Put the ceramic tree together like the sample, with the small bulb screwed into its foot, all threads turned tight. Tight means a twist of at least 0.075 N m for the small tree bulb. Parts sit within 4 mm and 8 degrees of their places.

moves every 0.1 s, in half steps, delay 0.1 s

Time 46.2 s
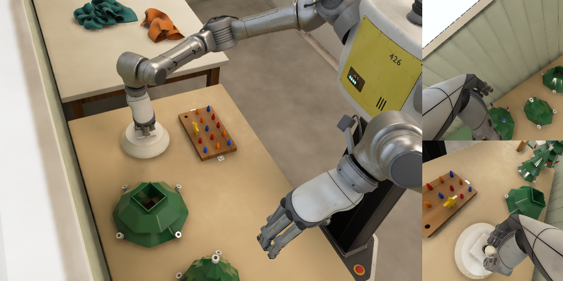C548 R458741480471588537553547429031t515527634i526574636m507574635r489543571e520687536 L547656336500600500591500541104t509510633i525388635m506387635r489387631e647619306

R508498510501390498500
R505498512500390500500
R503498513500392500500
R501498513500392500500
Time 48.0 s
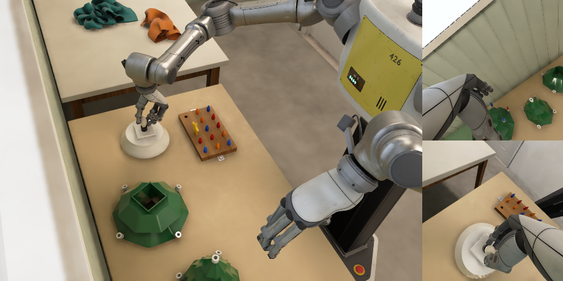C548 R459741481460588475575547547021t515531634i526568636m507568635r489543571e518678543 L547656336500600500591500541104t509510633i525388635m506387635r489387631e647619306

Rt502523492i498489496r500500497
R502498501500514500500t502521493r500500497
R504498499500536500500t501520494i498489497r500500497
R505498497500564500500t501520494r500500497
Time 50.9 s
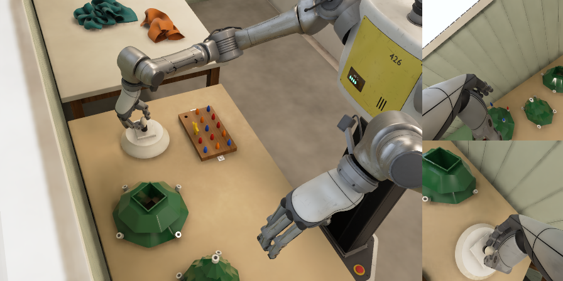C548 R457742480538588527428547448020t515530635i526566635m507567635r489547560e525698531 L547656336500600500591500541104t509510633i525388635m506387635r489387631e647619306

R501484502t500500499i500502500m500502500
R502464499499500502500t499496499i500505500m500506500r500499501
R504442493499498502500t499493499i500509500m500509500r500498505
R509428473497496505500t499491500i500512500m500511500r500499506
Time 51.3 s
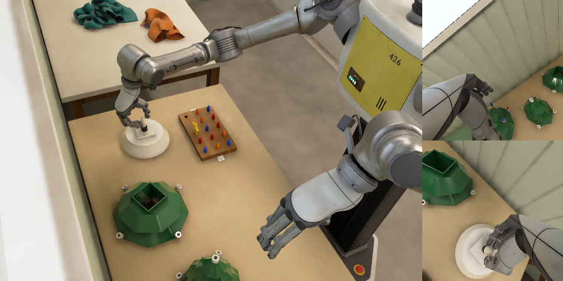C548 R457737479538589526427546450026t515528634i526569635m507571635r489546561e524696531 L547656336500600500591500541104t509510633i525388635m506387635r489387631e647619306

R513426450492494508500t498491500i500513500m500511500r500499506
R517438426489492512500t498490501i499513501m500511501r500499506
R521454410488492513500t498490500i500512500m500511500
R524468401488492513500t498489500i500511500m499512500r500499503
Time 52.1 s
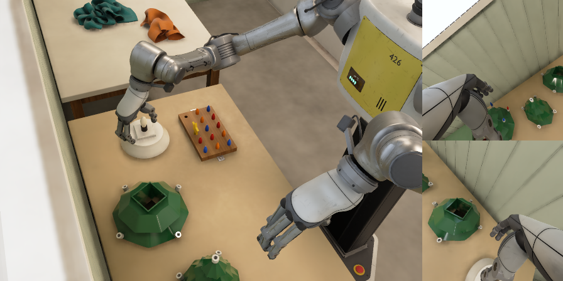C548 R463720445519597515427525437079t511504634i526599635m507599635r489544571e522698516 L547656336500600500591500541104t509510633i525388635m506387635r489387631e647619306

R524508399486492515500
R522516400486490515500
R521524402486490515500
R522536409486492515500
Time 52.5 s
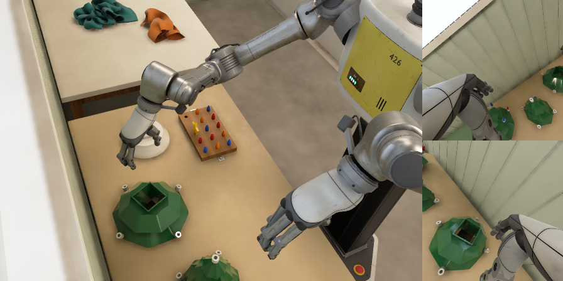C548 R467722423509599507429511430082t511502634i526600635m507600635r489544571e525702505 L547656336500600500591500541104t509510633i525388635m506387635r489387631e647619306

R519544420488492515500
R515542442489494512500
R509532465492496508500
R505520487
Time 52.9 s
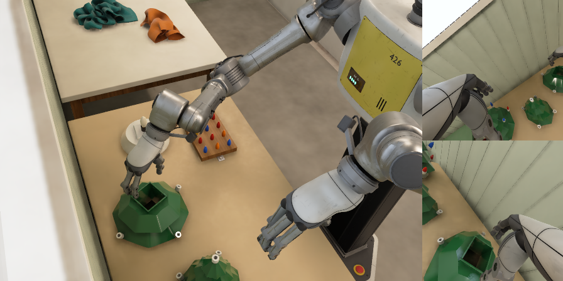C548 R470731407500600499433499426082t511502634i526600635m507600635r489544571e530707499 L547657336500600500591500541104t509510633i525388635m506387635r489387631e647619306

R502508499
hold
hold
hold
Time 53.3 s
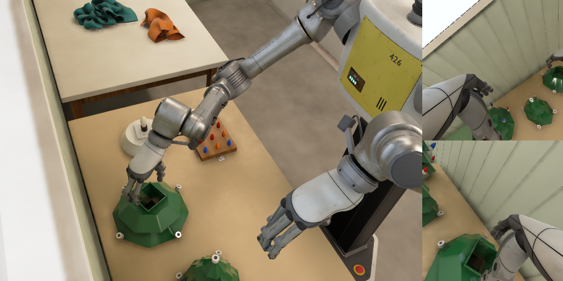C548 R470733406499600498433498426082t511502634i526600635m507600635r489544571e530708498 L547656336500600500591500541104t509510633i525388635m506387635r489387631e647619306

hold
hold
R500498506
hold
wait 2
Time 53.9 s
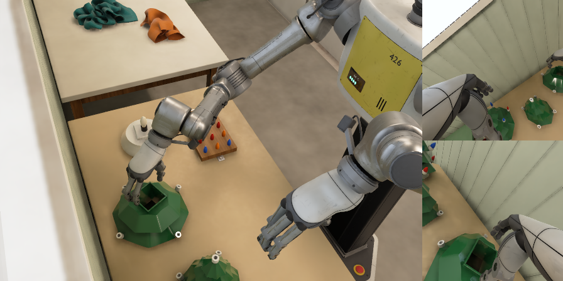C548 R470733406499600498433498426082t511502634i526600635m507600635r489544571e530708499 L547656336500600500591500541104t509510633i525388635m506387635r489387631e647619306

R499506502
R499516502499500502500
R499528502
R501532502
R501530502
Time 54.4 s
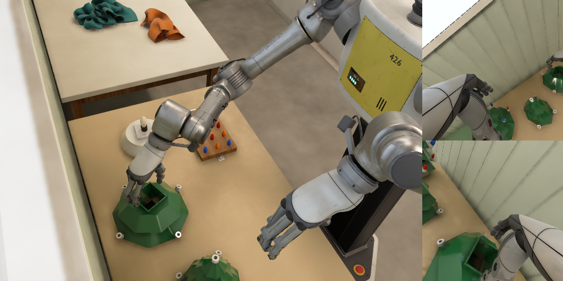C548 R470737406498600498433497426082t511502634i526600635m507600635r489544571e532710499 L547656336500600500591500541104t509510633i525388635m506387635r489387631e647619306

R501524502
R501514502
R501508502
R501504502
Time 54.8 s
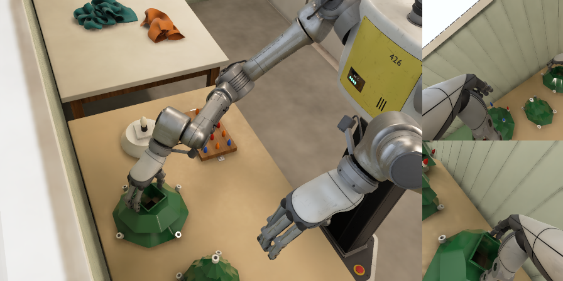C548 R470742406498600498433497426083t511502634i526600635m507600635r489544571e533711499 L547656336500600500591500541104t509510633i525388635m506387635r489387631e647619306

hold
hold
Rt500502500i500497500m500498500
R501500504t501505500i500494500m500495500
Rt501509500i500491500m500491500
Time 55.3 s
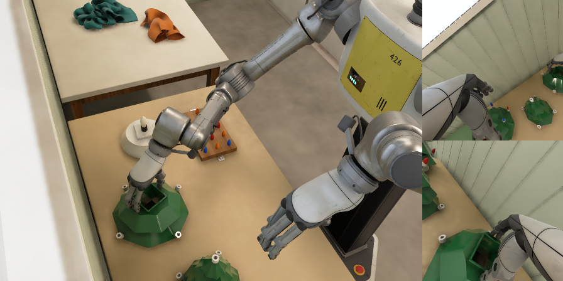C548 R470742406498600499433498426081t511502634i526599635m507600635r489544571e533711499 L547656336500600500591500541104t509510633i525388635m506387635r489387631e647619306

Rt502511500i500490500m500489500
Rt500501500i500489500m500489500
Rt500502500i500499500m501500500
Rt501518500i499493500m500494499r500500499
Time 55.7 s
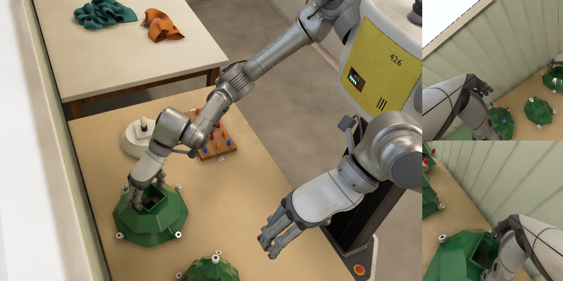C548 R470742406498600498433498426071t511504634i526591635m507591635r489544571e533711499 L547656336500600500591500541104t509510633i525388635m506387635r489387631e647619306

Rt503537496i498486499m500487497r500500497
Rt504548491i498479497m499480495
Rt504546491r500500497
R500498500t504547491i498476497m499478495r500500497
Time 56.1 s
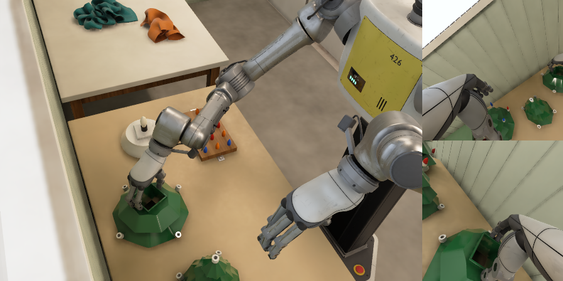C548 R470742406498600499433498426068t511507634i526591635m507591635r489544568e533711499 L547656336500600500591500541104t509510633i525388635m506387635r489387631e647619306

R500494500t504546490r500500497
R499492502t504547490r500500497
R501486502t504547490r500501497
R500472506t504547490r500501497
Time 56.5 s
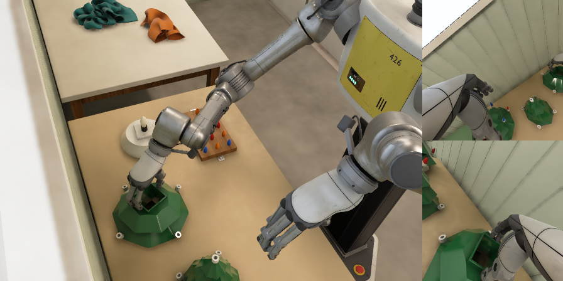C548 R470741406498600499433498426068t511507634i526590636m507590635r489544564e533711499 L547657336500600500591500541104t509510633i525388635m506387635r489387631e647619306

R499454512499502502500t504546490r500501497
R497436526499506502500t504546490r500501498
R498422541500510500500t504546490
R493416560500514500500t504546490r500502499
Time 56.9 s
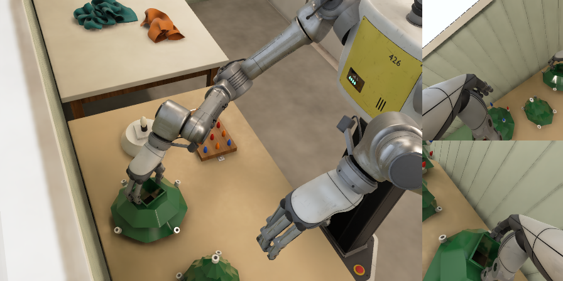C548 R469733409498600498431497428068t511507634i526590636m507591635r489545561e531709502 L547657336500600500591500541104t509510633i525388635m506387635r489387631e647619306

R489416574500516500500t504546490
R488426586501518498500t504546490
R486432592501518498500t504546490
R485438597500518500500t504546490
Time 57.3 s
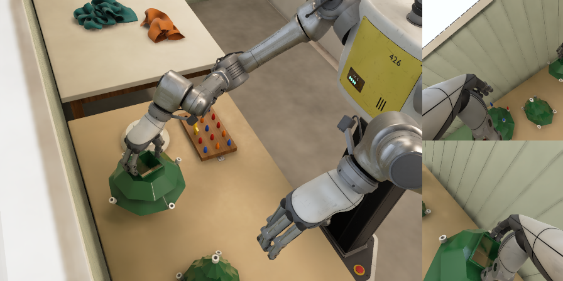C548 R467718425498600498423497437068t511507634i526591636m507591635r489547560e528706511 L547656336500600500591500541104t509510633i525388635m506387635r489387631e647619306

R484442599500516500500t503546490
R485450604500516500500t503546490
R483454605502518501500t503546490
R482462607502518499500t503546490
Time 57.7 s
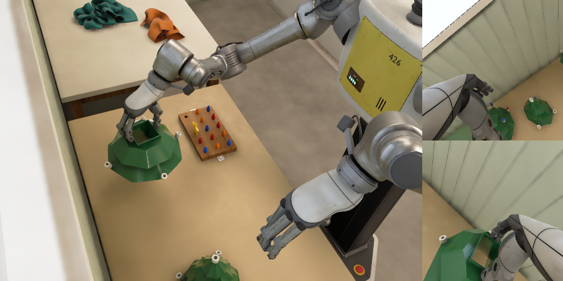C548 R463708445497600498416496447068t511507634i526591636m507591635r489547560e528705523 L547656336500600500591500541104t509510633i525388635m506387635r489387631e647619306

R483468605501518498500t503546490
R485480606500518500500t503546490
R486490602500516500500t503546490
R488502588502514501500t503546490
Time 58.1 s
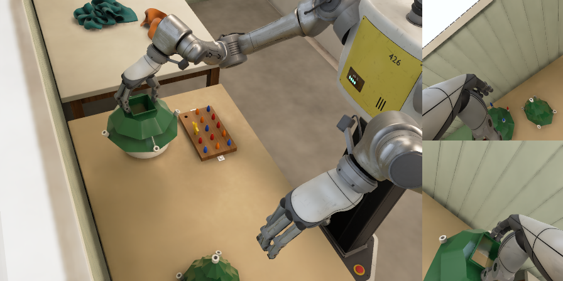C548 R459703467497600498409497458068t511507634i526590636m507591635r489547560e531704536 L547656336500600500591500541104t509510633i525388635m506387635r489387631e647619306

R491508568502512501500t503546490
R495510544502508501500t503546490
R498504524500506500500t503546490
R501500511t503546490
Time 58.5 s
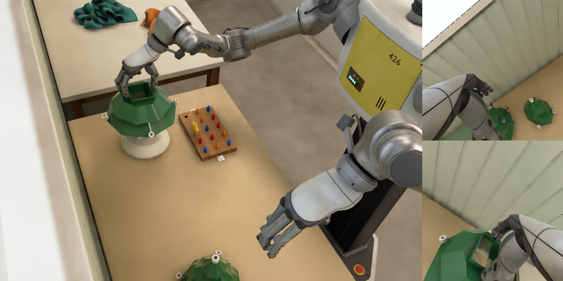C548 R457706479497600499407497465068t511507634i526591636m507591635r489547560e535705542 L547656336500600500591500541104t509510633i525388635m506387635r489387631e647619306

Rt503546490
Rt503546490
Rt503546490
Rt503546490
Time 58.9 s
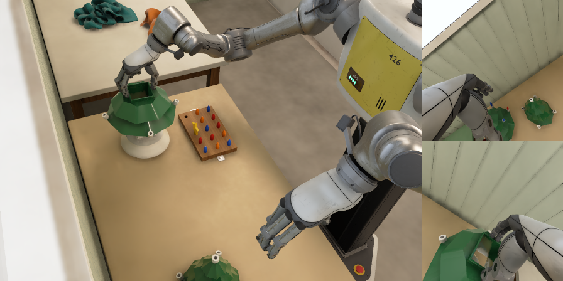C548 R457707480497600499406497466068t511507634i526591636m507591635r489547560e535705542 L547656336500600500591500541104t509510633i525388635m506387635r489387631e647619306

Rt503546490
R504492499t503546490
Rt503546490
R504490499t503546490
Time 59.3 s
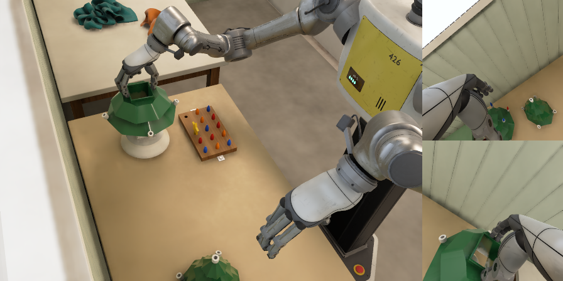C548 R457707480497600499406497466068t511507634i526591636m507591635r489547560e535705542 L547656336500600500591500541104t509510633i525388635m506387635r489387631e647619306

Rt503546490
Rt503546490
Rt503546490
R504496501t503546490
R504502501501500498500t503546490
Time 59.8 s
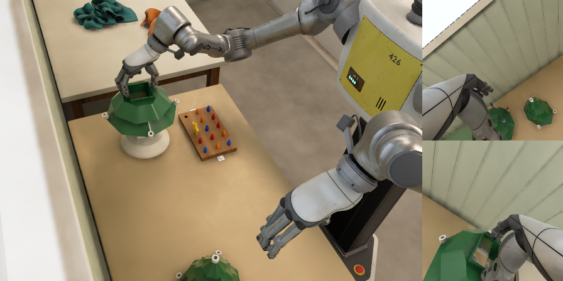C548 R457707480497600499406497466068t511507634i526591636m507591635r489547560e535705542 L547656336500600500591500541104t509510633i525388635m506387635r489387631e647619306

R504514501t502546490
R504524501t502546490
R504536501t502546490
R503546503500500500500t502546490
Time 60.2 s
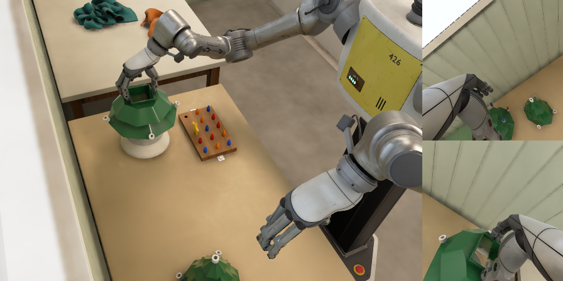C548 R458712480498600499406498465068t511507634i526591636m507591635r489547560e538707542 L547656336500600500591500541104t509510633i525388635m506387635r489387631e647619306

R503552503t502546490
R504552501t502546490
R504544501t502546490
R502530501t502546490
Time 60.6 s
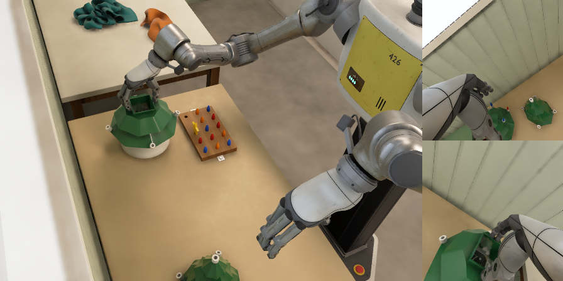C548 R458724480499600499406498466068t511507634i526591636m507591635r489547560e543712542 L547656336500600500591500541104t509510633i525388635m506387635r489387631e647619306

R502516501t502546490
R502510501t502546490
R504508501t502546490
R504504501t502546490
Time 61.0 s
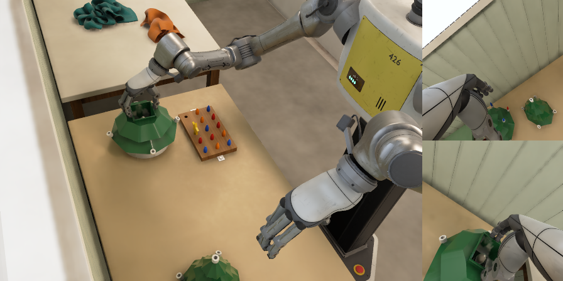C548 R458729480499600499406498465068t511507634i526591636m507591635r489547560e544713542 L547656336500600500591500541104t509510633i525388635m506387635r489387631e647619306

R504500501t502546490
Rt502546490
Rt502546490
Rt502546490
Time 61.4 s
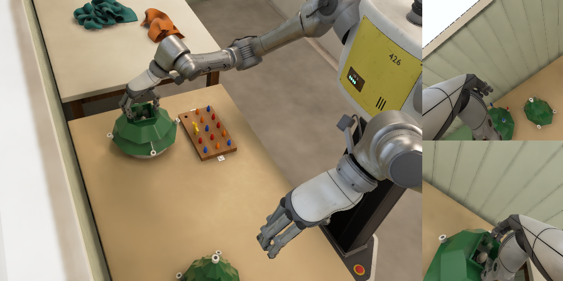C548 R458730480498600499406498466068t511507634i526590636m507591635r489547560e545714542 L547656336500600500591500541104t509510633i525388635m506387635r489387631e647619306

Rt502546490
R502500501t500524498i499488499m500489498
Rt500501500i500499500m500499500
Rt500499500i500501500m500501500
hold
Ri500501500m500501500
Rt500501500i500501500m500501500
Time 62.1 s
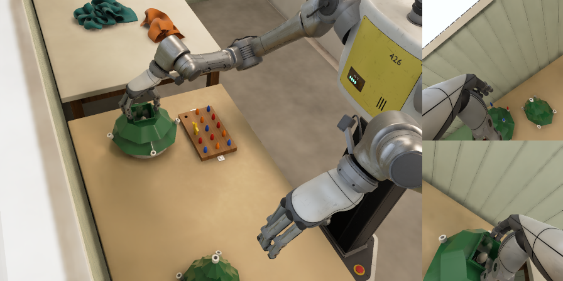C548 R458730480498600499406498466073t511504634i526593636m507593635r489547560e545714542 L547656336500600500591500541104t509510633i525388635m506387635r489387631e647619306

Rt499497500i500505500m500505500
Rt499494500i500508500m500508500r500498505
Ri500508500
Rt500499500i500504500r500499506
R502494501t500502500m500501500r500499506
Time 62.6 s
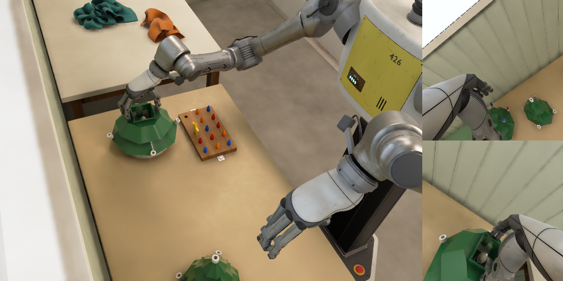C548 R458730480498600499406498466086t510498634i526601636m507600635r489545565e545714542 L547656336500600500591500541104t509510633i525388635m506387635r489387631e647619306

R502490501i500499500r500499505
R501482502t500502500r500499504
R501476502r500499502
R502478501
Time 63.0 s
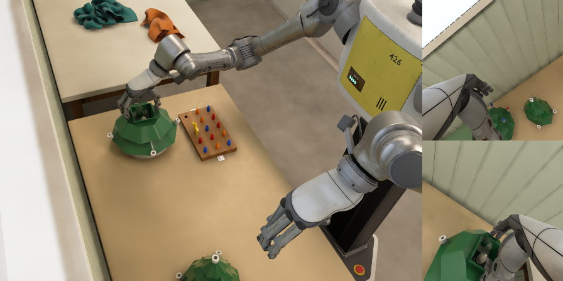C548 R458728480498600499406498466084t510501634i526600636m507601635r489544571e544713542 L547656336500600500591500541104t509510633i525388635m506387635r489387631e647619306

R502488501
hold
hold
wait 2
R499498502
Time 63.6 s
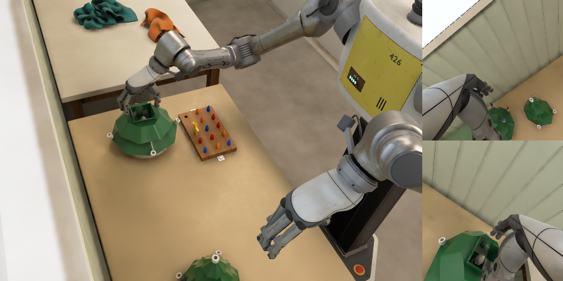C548 R458726480498600499406498466083t511501634i526600636m507601635r489543571e543712542 L547656336500600500591500541104t509510633i525388635m506387635r489387631e647619306

hold
hold
hold
R506492502t501504500i500498500m500497500
R512486501500498500500t501507500i500494500m500493500
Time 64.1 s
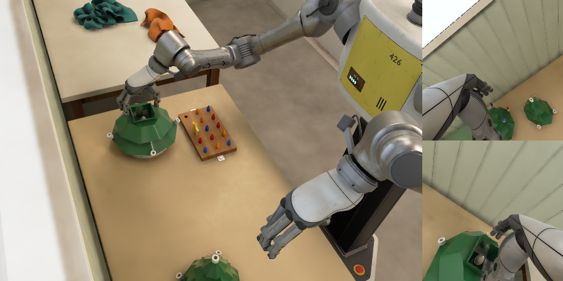C548 R458726480498600499406498466082t511502634i526600636m507600635r489543571e543712542 L547656336500600500591500541104t509510633i525388635m506387635r489387631e647619306

R533482500500490500500t502510500i500491500m500490500
R559482497500482500500t502511500i500489500m500489500
R584498495500474500500t502511500i500489500m500489500
R600518495501468498500t502511501i500489500m500489500
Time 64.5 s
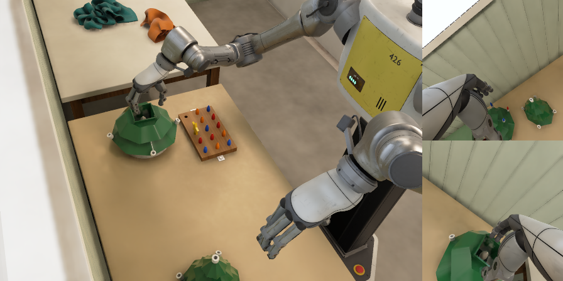C548 R468723479498600499411498455057t513514634i526588636m507588636r489543571e547713547 L547656336500600500591500541104t509510633i525388635m506387635r489387631e647619306

R609536493501466498500t502510501i500489500m500489500
R607548493501466498500t501509500i500489500m500489500
R601558493501466498500t501504500i500494500m500495500
R595566494501466496500t501504500i500495500m500496500
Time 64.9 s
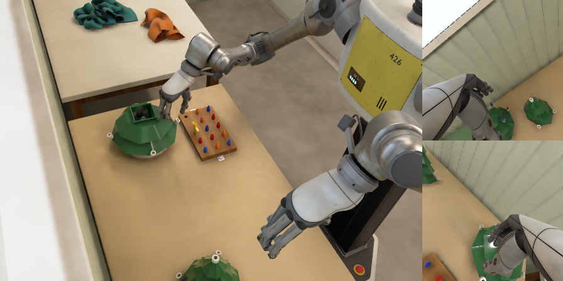C548 R490733478498600500424499435034t514525634i526575636m507575636r489543571e561717556 L547656336500600500591500541104t509510633i525388635m506387635r489387631e647619306

R586572496501468496500t500501500i500499500m500499500
R571570496501472498500t501509498i499494499m500494498r500500499
R548554498498478499500t500501500i500499500m500499500r500500501
R529536499499486498500t500501500r500500501
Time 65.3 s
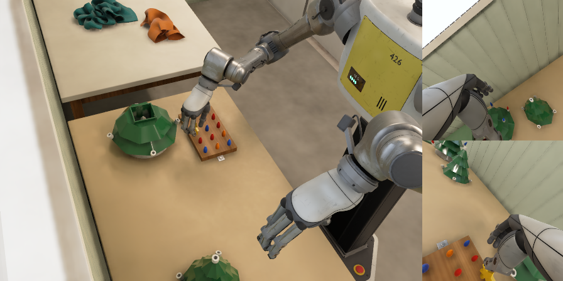C548 R505746477499600500439500421024t515531634i525571635m507571634r489543571e573719562 L547656336500600500591500541104t509510633i525388635m506387635r489387631e647619306

R512518501501494498500
Ri500501500
Rr500500499
hold
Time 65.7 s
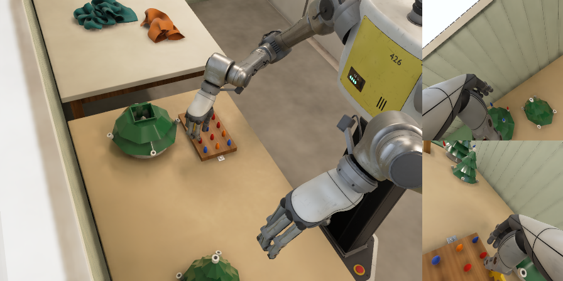C548 R506749476500600500441500419028t515529634i526573636m507573635r489543572e574719563 L547656336500600500591500541104t509510633i525388635m506387635r489387631e647619306

R501500502t500502500i500497500m500498500
R501510502t501505500i500494500m500495500
R503520503m500495500
R502530501499500502500t501504500i500494500m500494500
R502534501t501504500i500494500m500494500
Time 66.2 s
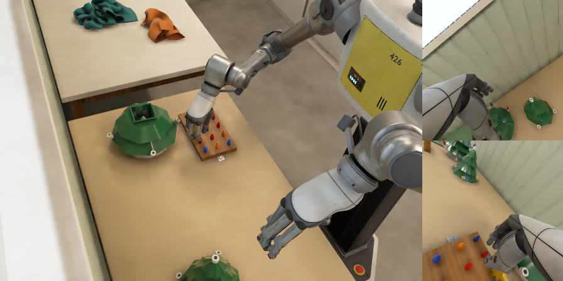C548 R506752477500600500441500419018t516533634i526567636m507568636r489543571e576720562 L547656336500600500591500541104t509510633i525388635m506387635r489387631e647619306

R502526501i500494500m500494500
R502516501t501504500i500494500m500494500
Rt501504501i500494500m500494500
R501502502t501504500i500494499m500494499
